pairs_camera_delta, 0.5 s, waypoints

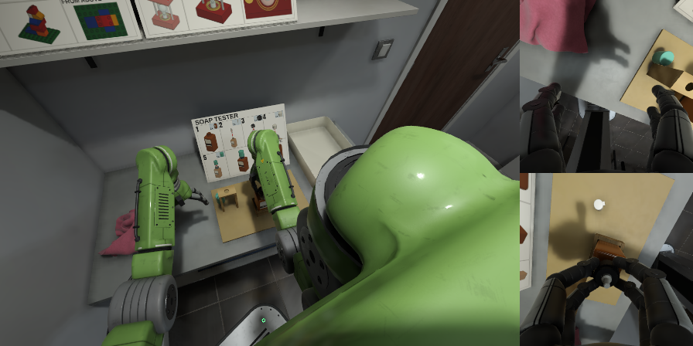R 12 68 837, 1 62 78, 61 62 -50, 18, tips 18 -17 147, 18 17 147, -18 17 147, -18 -18 147. L -256 131 733, 0 62 78, 75 -52 41, 126, tips 18 74 147, 18 -74 147, -18 -74 147, -18 74 147. Base. Camera 1644, 0 -62 -79

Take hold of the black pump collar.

R: position x=+0 y=+1 z=+1 rotation rx=+0.3 ry=+21.5 rz=+27.3 grip=-18 thumb thumb_x=+0 thumb_y=+9 thumb_z=-5 index index_x=+0 index_y=-14 index_z=-6 middle middle_x=+0 middle_y=-13 middle_z=-6 ring ring_x=+0 ring_y=+14 ring_z=-7 | base forward=+0 left=+0 turn_left=+0.0
